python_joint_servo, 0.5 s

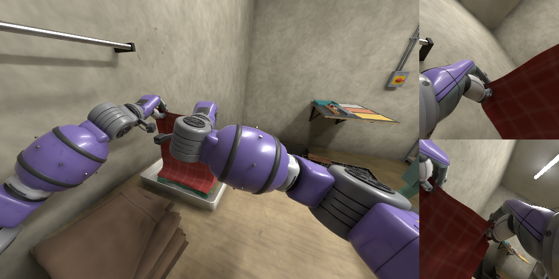R joints 113 6 -73 96 -6 -91 73, 654 77 288, 77 -5 -64, 64 -4 77, 0, tips 14 48 121, 25 50 125, 4 55 126, -12 47 122. L joints 90 49 -35 102 22 -47 41, 708 251 294, 77 -5 -64, -64 5 -77, 0, tips 14 -50 120, 22 -55 125, 4 -54 126, -13 -48 122. Torso joints 334. Base. Head 7 26. Camera 203 11 446, 89 11 -44, 12 -99 0
right.servo_j([1.971, 0.108, -1.273, 1.670, -0.109, -1.595, 1.277])
right.gripper.move(0.000)
right.move_thumb(0.014, 0.048, 0.121)
right.move_index(0.025, 0.050, 0.125)
right.move_middle(0.004, 0.055, 0.126)
right.move_ring(-0.012, 0.047, 0.122)
left.servo_j([1.566, 0.848, -0.617, 1.784, 0.381, -0.819, 0.723])
left.gripper.move(0.000)
left.move_thumb(0.014, -0.050, 0.120)
left.move_index(0.022, -0.055, 0.125)
left.move_middle(0.004, -0.054, 0.126)
left.move_ring(-0.013, -0.048, 0.122)
torso.move(0.334)
base.move(0.000, 0.000, 0.000)
head.move(0.119, 0.451)

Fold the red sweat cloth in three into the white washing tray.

right.servo_j([1.935, 0.113, -1.272, 1.571, -0.113, -1.506, 1.293])
right.move_thumb(0.019, 0.067, 0.110)
right.move_index(0.019, 0.035, 0.117)
right.move_middle(0.005, 0.043, 0.121)
left.servo_j([1.589, 0.780, -0.666, 1.654, 0.382, -0.752, 0.684])
left.move_thumb(0.018, -0.067, 0.111)
left.move_index(0.020, -0.038, 0.117)
left.move_middle(0.005, -0.044, 0.120)
